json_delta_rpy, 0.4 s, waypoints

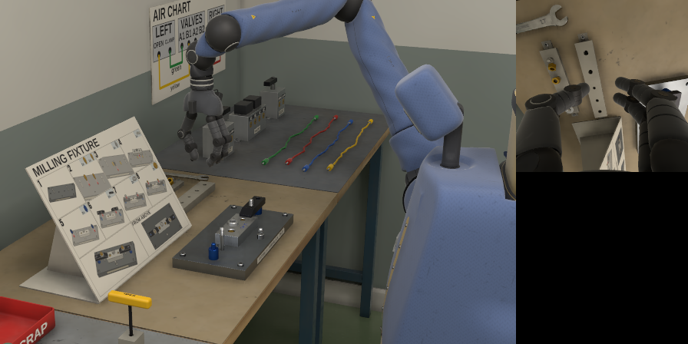R 673 -169 127, -3 2 -100, -93 37 3, 42, tips 0 -33 176, 15 31 178, -15 32 178. Base. Camera 134 1724 766, 19 -92 -33, -98 -21 2

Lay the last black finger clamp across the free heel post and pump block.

{"arm": {"position": {"x": 112.8, "y": 14.0, "z": -10.1}, "rotation": {"roll": -1.0, "pitch": -1.0, "yaw": -9.5}, "thumb": {"thumb_x": 0.0, "thumb_y": -0.1, "thumb_z": 0.0}, "index": {"index_x": 0.0, "index_y": -0.6, "index_z": -0.1}, "middle": {"middle_x": 0.0, "middle_y": 0.1, "middle_z": -0.1}}, "base": {"forward": -0.2, "left": -0.1, "turn_left": 0.0}}
